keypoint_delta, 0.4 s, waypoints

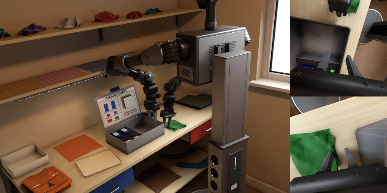R 92 942 1792, -14 98 -11, -77 -18 -62, 36. L -7 814 1674, 0 100 0, 64 0 -77, 46. Base. Camera 1746, -3 36 93, 100 7 0

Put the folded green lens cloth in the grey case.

R489487493502500500502500500 L500500500 B500500500
